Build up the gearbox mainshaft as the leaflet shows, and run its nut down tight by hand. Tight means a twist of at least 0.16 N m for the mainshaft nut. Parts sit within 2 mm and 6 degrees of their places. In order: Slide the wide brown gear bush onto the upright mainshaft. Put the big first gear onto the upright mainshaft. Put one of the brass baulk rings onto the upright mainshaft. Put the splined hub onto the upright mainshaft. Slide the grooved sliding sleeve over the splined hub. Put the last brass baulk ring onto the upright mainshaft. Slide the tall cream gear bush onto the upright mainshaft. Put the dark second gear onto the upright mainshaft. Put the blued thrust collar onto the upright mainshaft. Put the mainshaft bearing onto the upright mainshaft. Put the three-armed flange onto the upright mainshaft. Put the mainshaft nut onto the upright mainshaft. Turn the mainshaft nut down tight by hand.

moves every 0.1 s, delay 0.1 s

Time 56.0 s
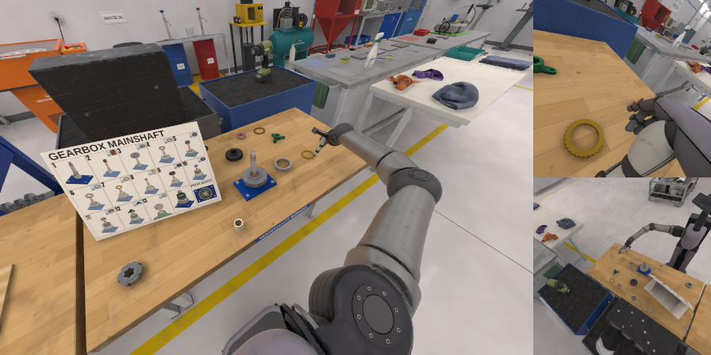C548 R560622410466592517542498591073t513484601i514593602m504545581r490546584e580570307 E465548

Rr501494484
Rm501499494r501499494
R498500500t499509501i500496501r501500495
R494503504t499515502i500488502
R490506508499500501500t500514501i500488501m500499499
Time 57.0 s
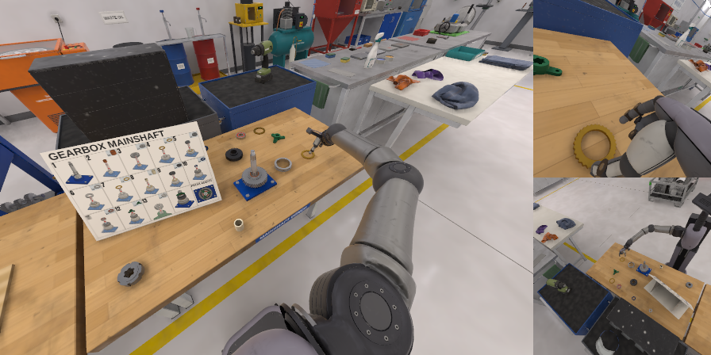C548 R556627415465592516541500591039t513504605i513575606m505536562r492534556e573570313 E465548

R493518505t501511499i501486499m500500498r500500498
R496517502t500498500i500501500m500500501r500500501
R498516500m500500501r500500501
R499513499
R500510499
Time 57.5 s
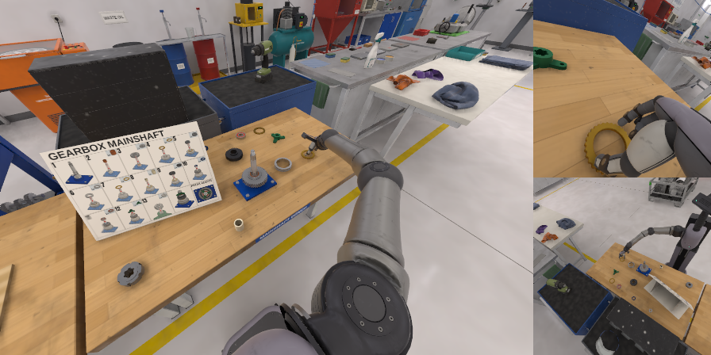C548 R553634417464592516542500591033t513508605i513571606m505536562r492534555e567574317 E465548

R500506499
hold
hold
R499501499
Rt499499500i499496500
Ri499495500
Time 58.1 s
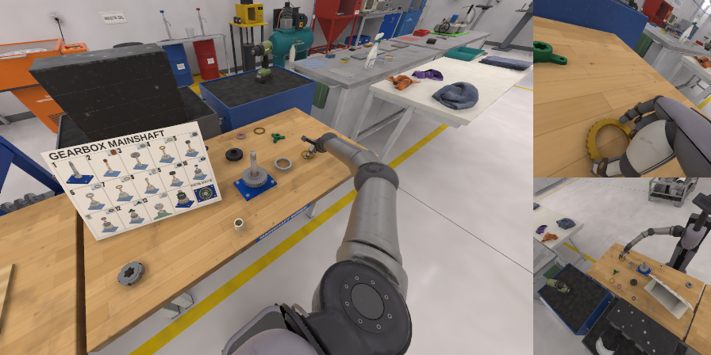C548 R553637418464592517542500591038t513505605i513574605m505536563r492534556e566575318 E465548

hold
Rt500499500i500495500
hold
Ri500495500
Rt500499500i500495500
hold
Rt500506500i500493500m500500499r500500499
Rt501515500i501486499m500500497r500500498
Rt501522499i502479497r500500497
Rm500500497
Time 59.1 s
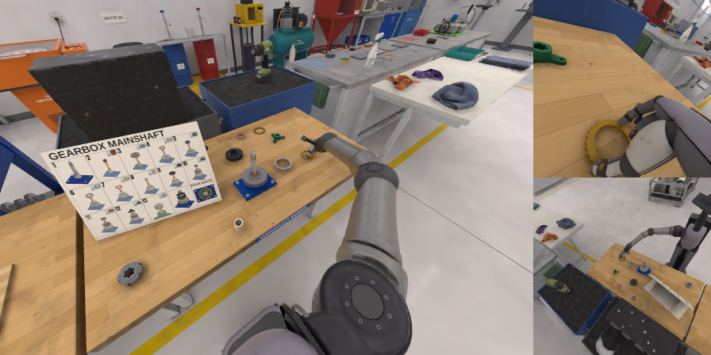C548 R553637418464592517542500591034t514506605i513569605m505536561r492534554e566575317 E465548

Rm500500497r500500498
Ri501482497r500500498
Rm500500497r500500498
Rr500500498
R499500499
R499493499m500500498r500500498
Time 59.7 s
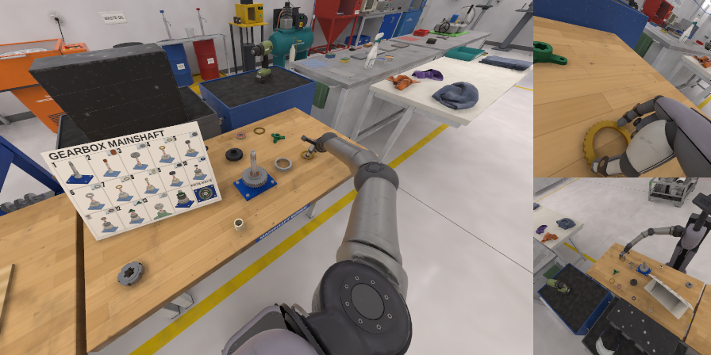C548 R553637418464592517542500591034t514506605i514568606m505536556r492534551e566575318 E465548

R499485499
R499476498
R497469496500499500500m500501498r500501498
R490461490500495500500
R480455485500490500500
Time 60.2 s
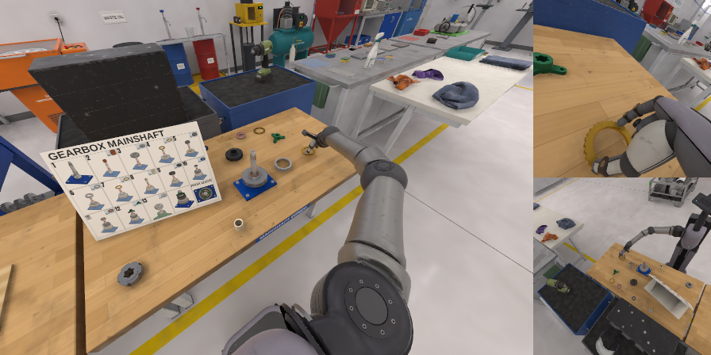C548 R553629417464592516542500591034t513506605i514568606m505537554r492534548e568572316 E465548

R471452478500486500500
R464453472500483500500r499501499
R460456468500482500500
R457459467500482500500
R456461467500482500500
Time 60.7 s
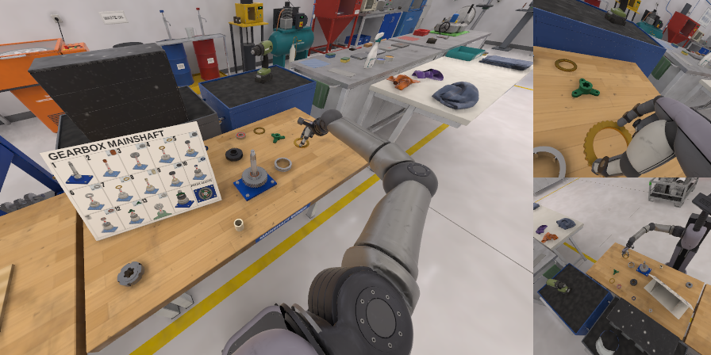C548 R539609406462592508520500598034t513506605i514568606m505537553r491536547e577568310 E465548

R455463466500483500500
R454464465500483500500
R453465465500482500500
R453467465500482500500
R452468465500482500500
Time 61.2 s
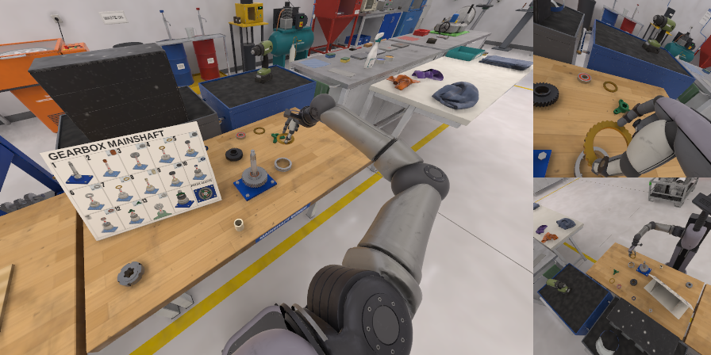C548 R518593391461592498493500600034t513506605i514568606m505537553r491536547e580566307 E465548

R451472463499482500500e492495507
R451478463499482500500
R454490465499486500500
R459500469500490501500
R470508476
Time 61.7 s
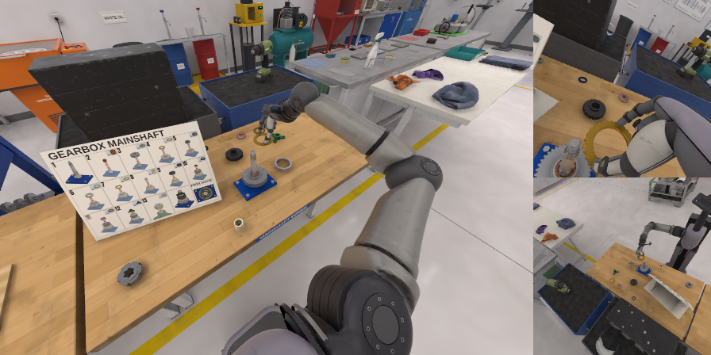C548 R498584375463592487468500595034t513506605i514568606m505537553r491536547e576563310 E465548

R480510484
R489508491
hold
hold
hold
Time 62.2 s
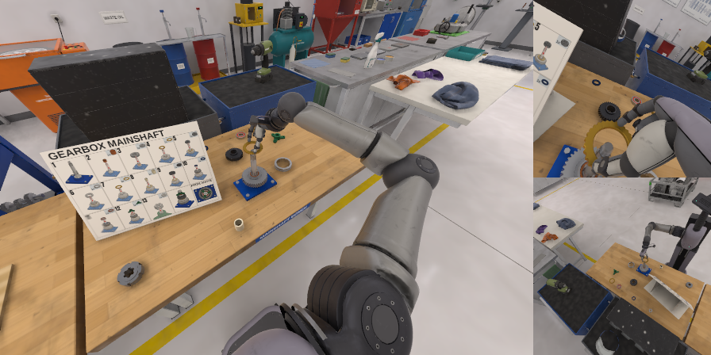C548 R490587370463592487466500594034t513506605i514568606m505537553r491536547e575563311 E465548

hold
hold
R500499500
R500500501
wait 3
R498503500500500499500
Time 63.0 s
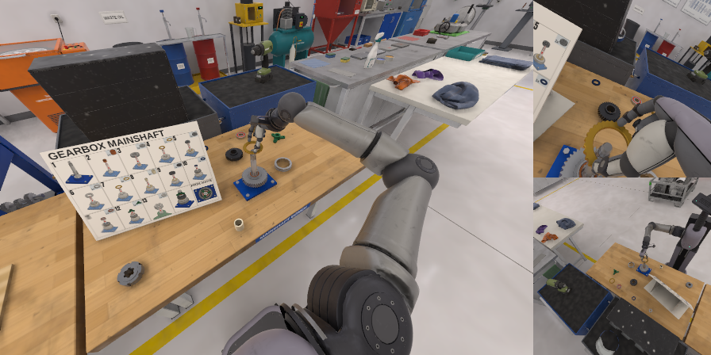C548 R491587370463592486466500594034t513506605i514568606m505537553r491536547e575563311 E465548

R497508501499500498500
R497514501
R498518500
R499525499
R499531499
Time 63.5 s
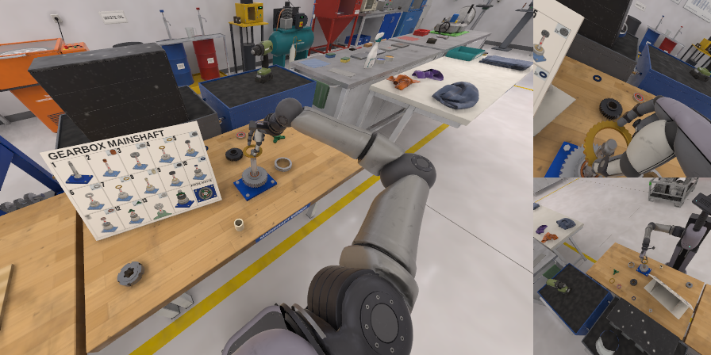C548 R490594371465592485466502594034t513506605i514568606m505537553r491536547e575564311 E465548

R499535499
R500537499
R500536499
R500536499
R499532499
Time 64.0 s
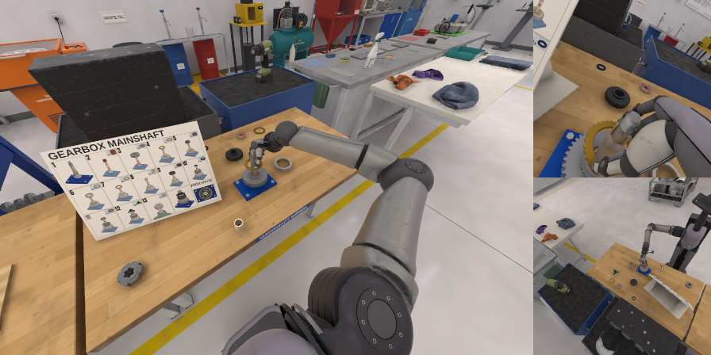C548 R490611371465592485466502594034t513506605i514568606m505537553r491536547e575566311 E465548

R499527499
R500520499
R500514499
R500508499
hold
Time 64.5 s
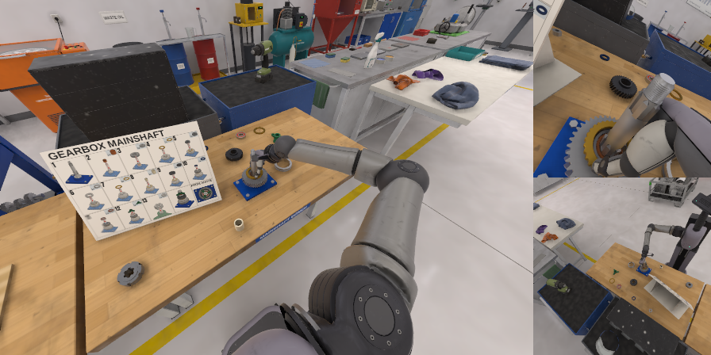C548 R490620371465592486466501594034t513506605i514568606m505537553r491536547e574568312 E465548

hold
hold
R499499499
R499498499
hold
R499497499
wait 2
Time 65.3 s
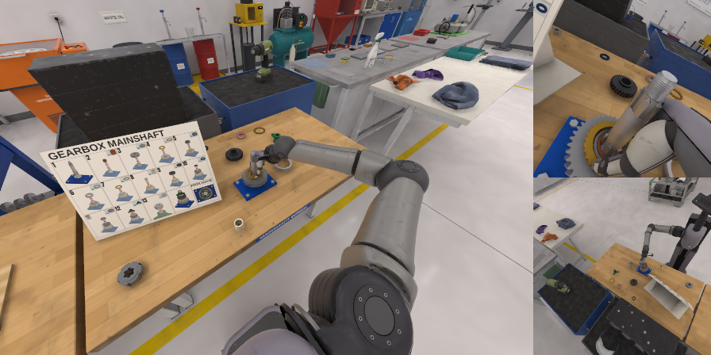C548 R490620371465592486466501594034t513506605i514568606m505537553r491536547e574568312 E465548

hold
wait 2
R500499500501500500500
R500500500
R500501499
R499502499
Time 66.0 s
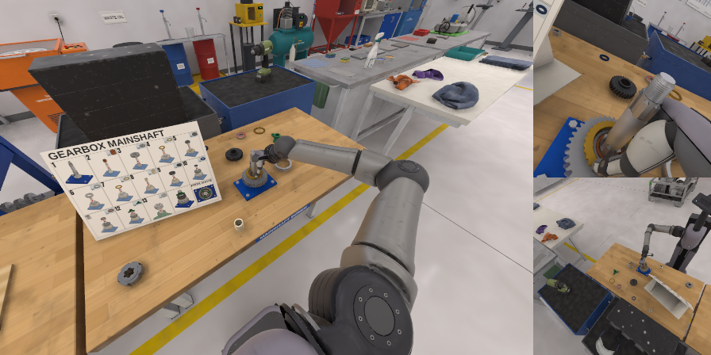C548 R490620371465592486466501594034t513506605i514568606m505537553r491536547e575568312 E465548

hold
R499501499
hold
hold
R500499499
hold
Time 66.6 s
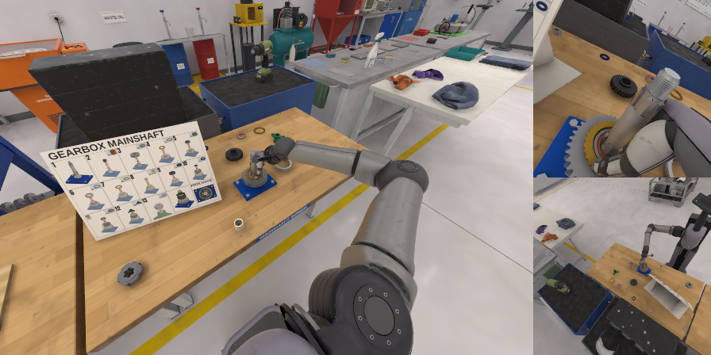C548 R490620371465592486466501594034t513506605i514568606m505537553r491536547e574568312 E465548

hold
Rt501516499i501485498r500500501
Rt500508500i499495500m500499504r501499504
Rt500498500i499507500m500501506r501499506
Rt500494500i499511500m500499508r500499506
Rt500493499i499512499m500500506r500499505
Ri500506499r500499504
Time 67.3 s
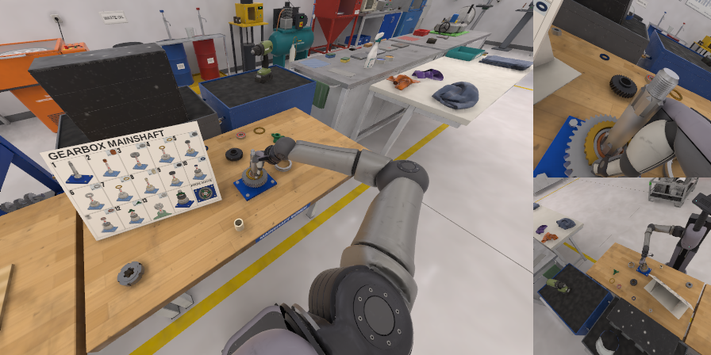C548 R490620371464592486466501594043t513502605i513577606m505537561r492534553e574568312 E465548

Rt500498499
Rr500500501
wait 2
R503490501
R508480502
R513472504
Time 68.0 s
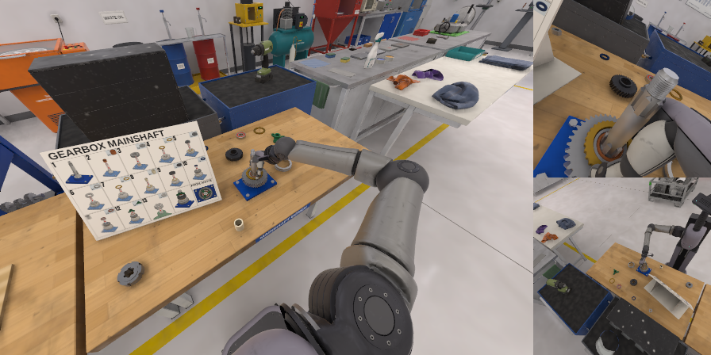C548 R490620371465592486466501594046t513500604i513579605m505537562r492534556e575568312 E465548

R516471505
R518471506
R518470506
R512462504500497500500
R503454500500495500500t500498500i500503500
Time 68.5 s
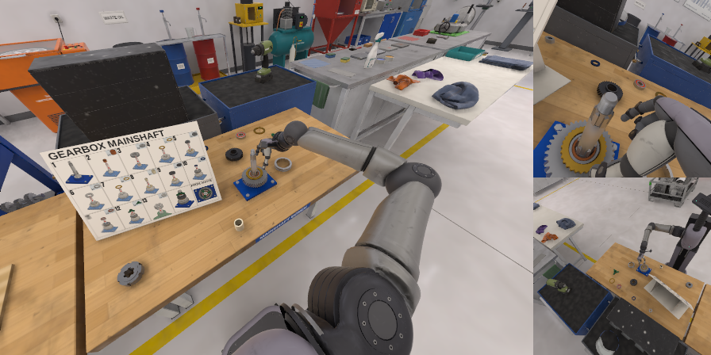C548 R498606374464592486465501594046t513500604i513579605m505537562r492534556e579567308 E465548

R484451492500491500500t500494500i500506500
R467456484500489500500e483488513
R454470476500488500500e480490515
R448486469499489500500e480492514
R447500463499490501500e482495512
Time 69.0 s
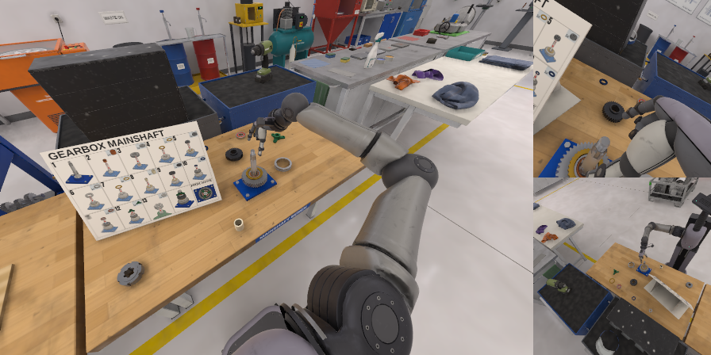C548 R488588369467592481452501588054t513494604i513585605m505537562r492534556e572562313 E465548

R450508458500491501500
R453513455500491501500
R455516454500491500500
R456518453500492500500
R457519453500492501500
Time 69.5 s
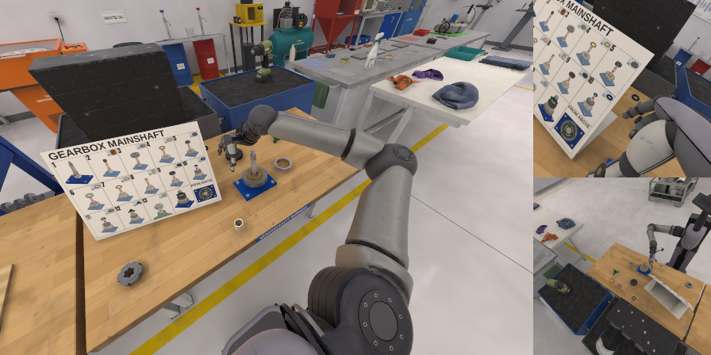C548 R468592352469592477441501581054t513494604i513585605m505537562r492534556e566560317 E465548

R457519453500492501500e473499512
R458520453499492501500e470500512
R458521453499492501500e467500512
R458522453500493500500e462502512
R458521453500493500500
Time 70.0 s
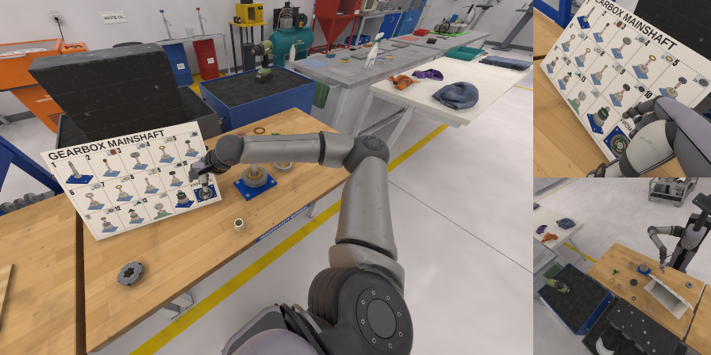C548 R449601331471592472432501573054t513494604i513585605m505537562r492534556e553559322 E465548

R458521453500492500500
R458522453500492501500
R458522453500492501500
R459522454500494501500e448510500
R460521454500495501500e449512497
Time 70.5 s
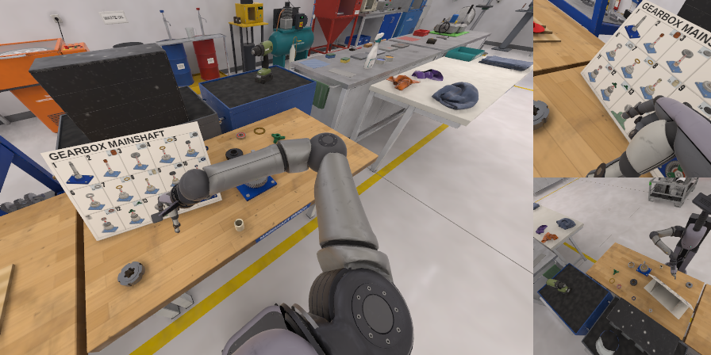C548 R430611310475592469423500564054t513494604i513585605m505537562r492534556e533561326 E465548

R463519458e451514494
R468516463500498500500e456513492
R475512471
R482509479
R490505488
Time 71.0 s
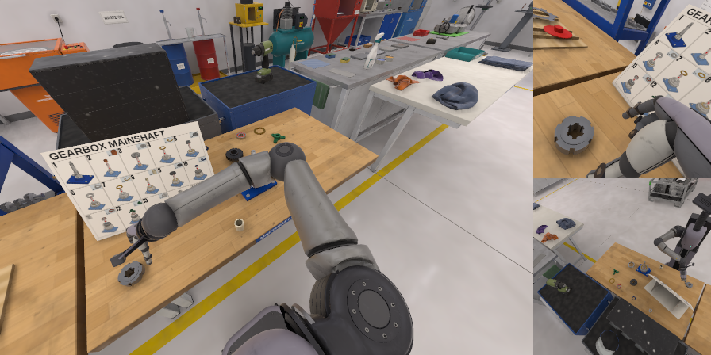C548 R415620293476592468420500560054t513494604i513585605m505537562r492534556e512566324 E465548

hold
hold
hold
hold
Ri501501500m500500504
Rt500498500i503502500m499504519
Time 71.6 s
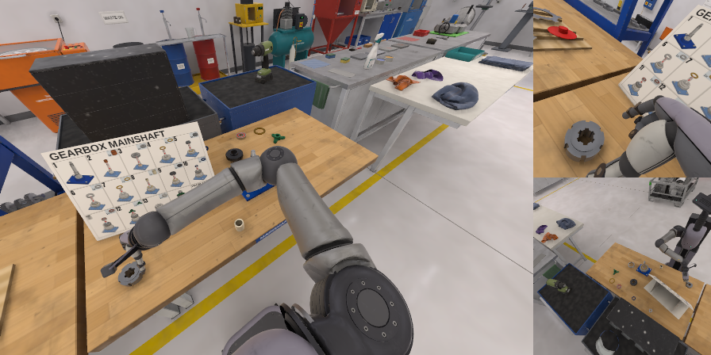C548 R412621290476592468420500560054t513494604i513585605m505537562r492534556e509567322 E465548

Rt500497500i506504500m499519536
Rt500496499i506503499m499546538
Rm500548524
Rm501534507
Ri501503499m501516500
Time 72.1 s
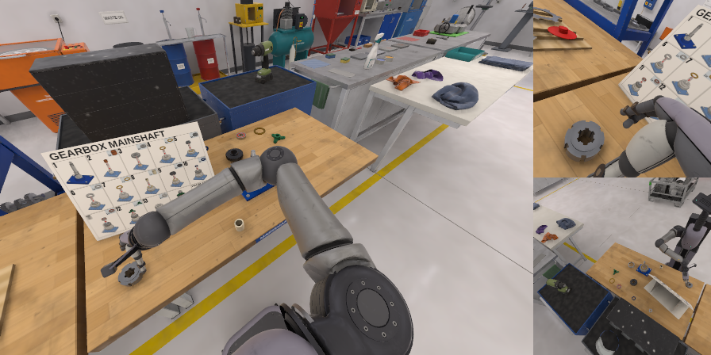C548 R412621290476592468420500560081t512490603i519586605m504583605r492534556e509567323 E465548

hold
hold
hold
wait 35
R492506492t500505502i500496501m500495500
R485514486500499501500
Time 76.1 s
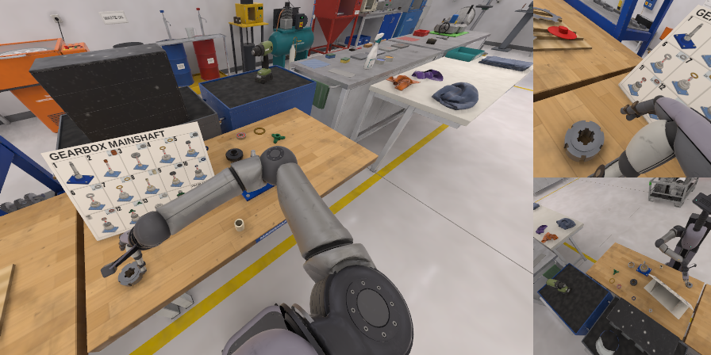C548 R412622289476592468420500560081t512490603i520587605m505588605r492534556e508567322 E465548

R480523483t500505501i500497500m500495500
R481527484500499501500t500510502i500501500r500500499
R487527489500499500500t500501500i500503499r500501500
R494523494t500507502i500501500m500495500r500500499
R499519498t501520502i500492501m500487500r500500498
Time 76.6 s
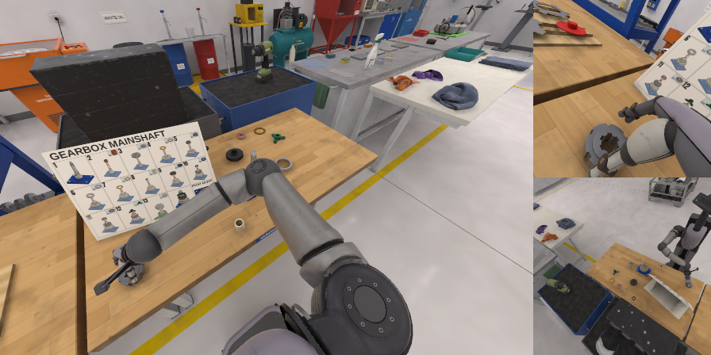C548 R405633284476591467419500559072t513498605i519581607m505583605r492534555e500574319 E465548

R500516499t500499500i500503499m500499500r500499500
R500510499t500510500i500497500m500496500r500500499
Rt499487497i501506498m500508500r500500502
Rt499490498m500506500
R500500499t500488498i500502499m500496500
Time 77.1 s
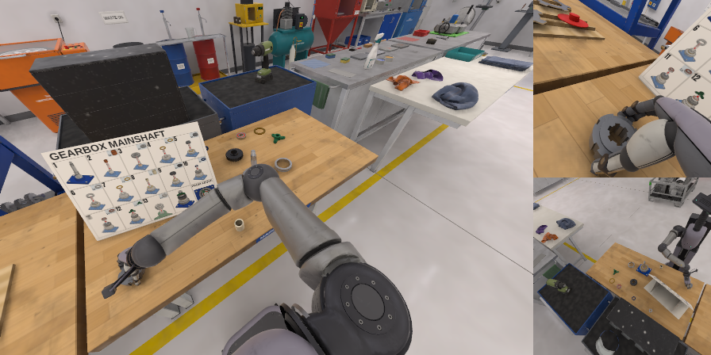C548 R405637284476591467419500559071t513499606i520582606m505582606r492534555e499577318 E465548

Rt500495499i500497500m500496500
Ri500496500
Ri500496500m500495500
Ri500497500
Ri500497500
Ri500496500m500501500
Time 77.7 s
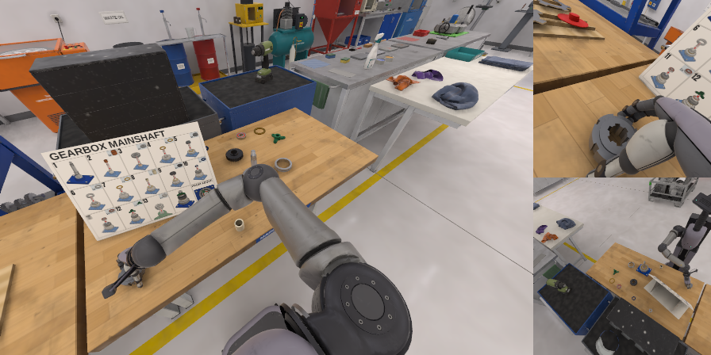C548 R405637284476591467419500559070t513494605i520577606m505575606r492534556e499577318 E465548

hold
Ri500497500
Rt500506501i500499500m500497499r500500499
Rt500521503i499492500m500490499r500500498
Rt501534501i499485499m500483497r500500497
Rt502535498i499483499m500483497
Rt502531496i499483498m500483496r500500498
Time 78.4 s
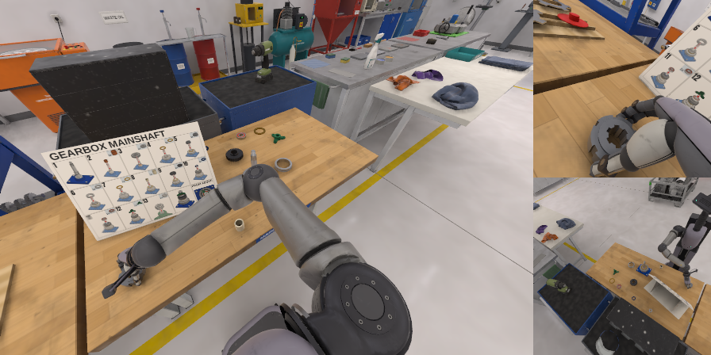C548 R405637284476591467419500559055t512504607i520572606m505572605r492534554e499577318 E465548

Rt502531495i499483498r500500498
Rr500500498
Rr500500498
Rr500500498
hold
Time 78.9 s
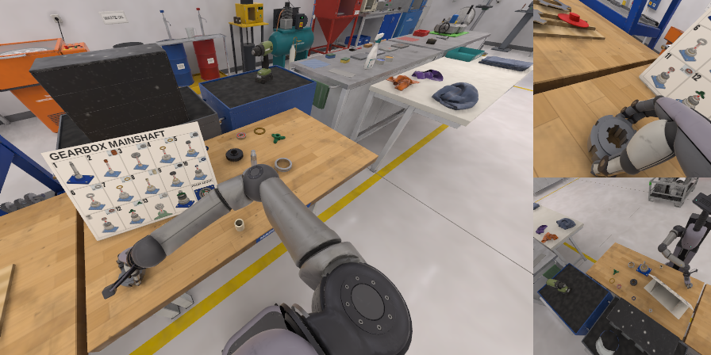C548 R405637284476591467419500559055t512504606i520571606m505572605r492534550e499577318 E465548

Rr500501498
R500497500
R500488500
R501477500t503532496r500501498
R504465502
R508457508500501500500
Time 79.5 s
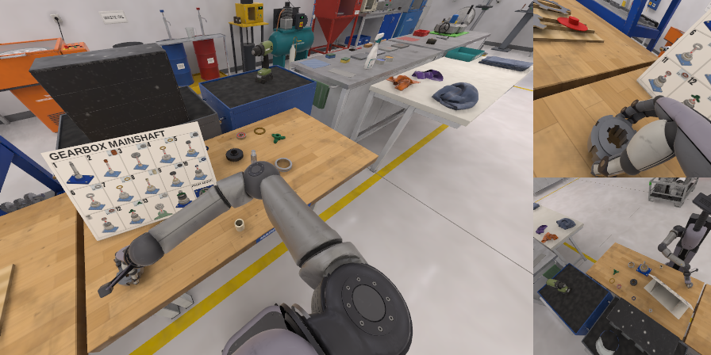C548 R405633284476591467419500559055t512504606i520571606m505572605r492535548e500575318 E465548

R517453517500502500500e525476511
R526454526500504500500
R534458534500505500500
R538462538500505500500
R540467540500505500500
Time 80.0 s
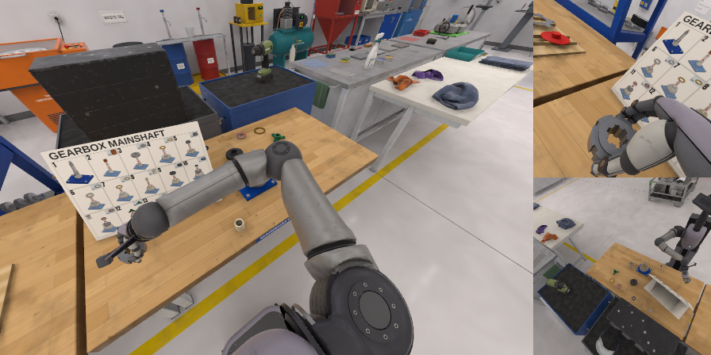C548 R415613294474591468422500563055t512504606i520571606m505572605r492536547e511564323 E465548

R540470542500505500500
R541473543500505500500e552492502
R541474543500505500500e551495499
R542475542500505500500e550497496
R542475543501505500500e548500494
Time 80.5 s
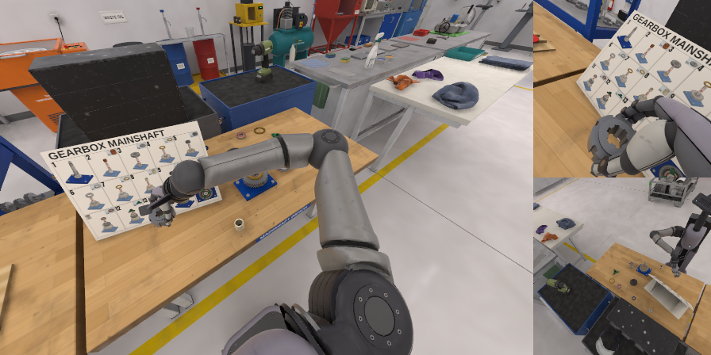C548 R433601314471591470428500569055t512504606i520571606m505572605r492536547e535558325 E465548

R542476543501505499500
R542477543500505499500
R542478543500505500500
R543478543500505500500
R543479543500505500500
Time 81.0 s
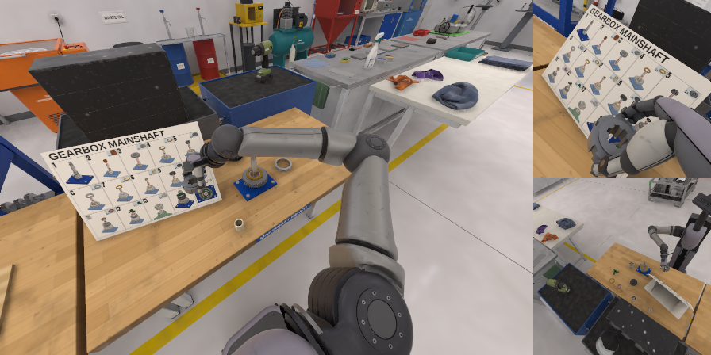C548 R454591336469591473434500575055t512504606i520571606m505572605r492536547e558558320 E465548

R543480543500505500500
R544483543500505500500t504532496i498483498r500501500
R545485543501505500500e520508490
R546489543501505499500
R546494542500504499500
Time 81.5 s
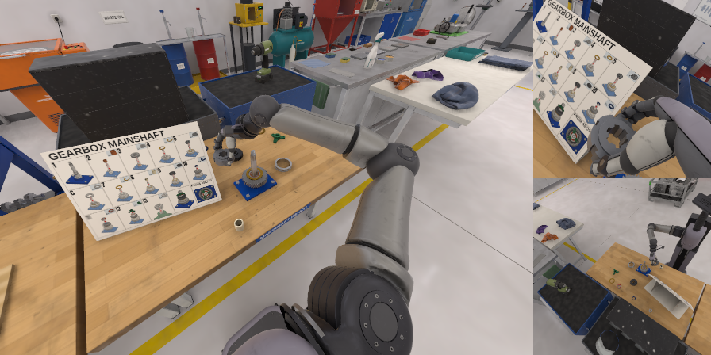C548 R472584354467591475439499579055t513504606i520571606m505571605r492536547e567560316 E465548

R542500537500503500500
R537504530
R529507521
R521507514
R511504507
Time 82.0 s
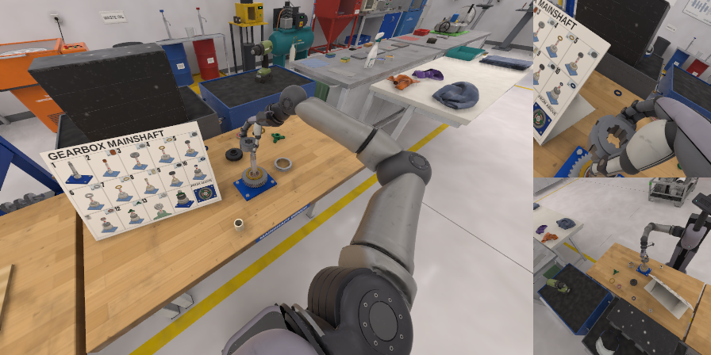C548 R490586369466591476442500581055t514504606i520571606m505571605r492536547e573563312 E465548

hold
hold
hold
Rt501532496
hold
hold
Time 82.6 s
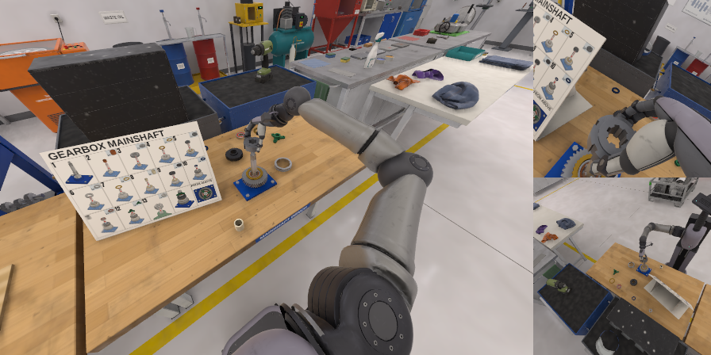C548 R491587370466591476442500581055t513504606i520571606m505571605r492536547e573563312 E465548

R499498498
hold
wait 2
R499503499502500499500
R498509499503500498500
R498514498503500498500
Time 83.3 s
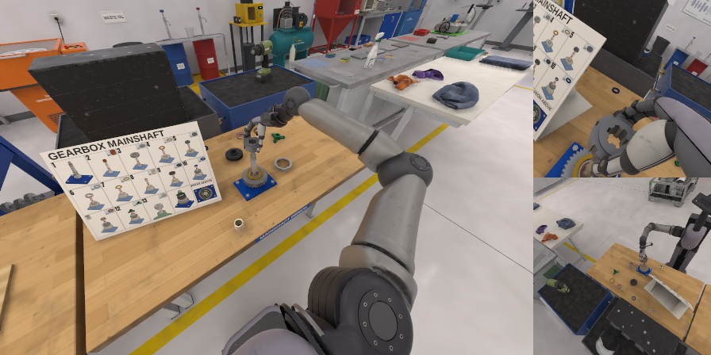C548 R491587370467591477442499581055t513504606i520571606m505571605r492536547e573563312 E465548

R498515498
R499515499
R500514499
R500516499
R500520498
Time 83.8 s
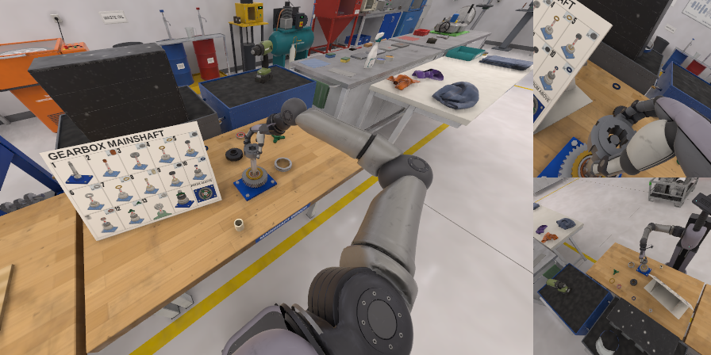C548 R490594370468592479442498581055t513504606i520571606m505571605r492536547e574564312 E465548

R500524498
R500526499
R500527499
R500527499
R500523499
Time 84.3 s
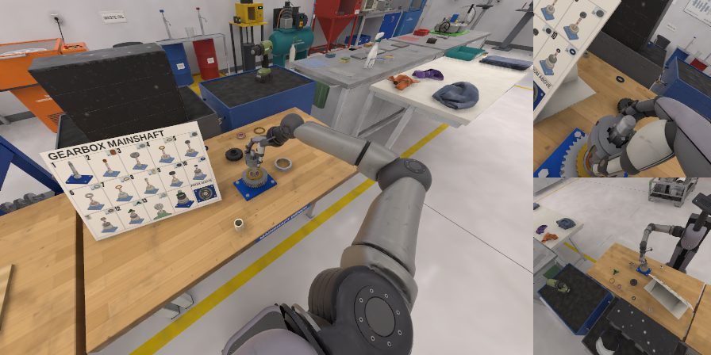C548 R490606370468592479442498581055t513504606i520571606m505571605r492536547e575567311 E465548

R500517498
R500509498
hold
hold
hold
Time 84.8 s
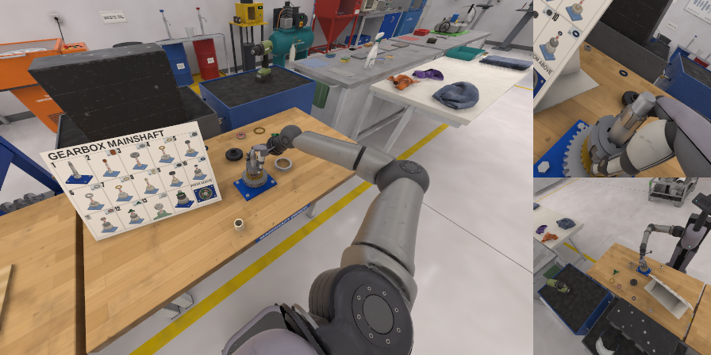C548 R490614370468592479442498581055t513504606i520571606m505572605r492536547e575568312 E465548

hold
R499499499
R499500498
R499501498
hold
R500501499
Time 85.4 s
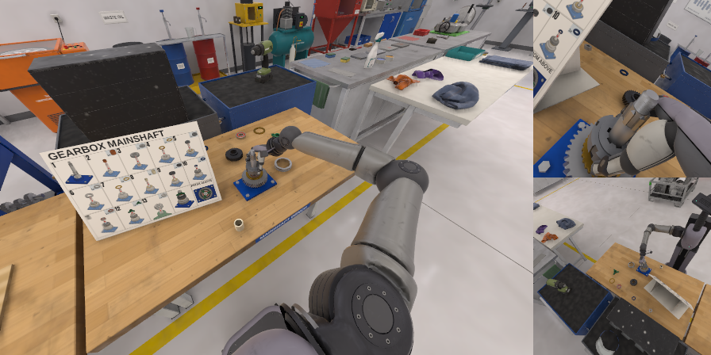C548 R490614370468592479442498581055t512504606i520571606m505572605r492536547e574568312 E465548

hold
R500502499
R500503499
R500504499
R499504499
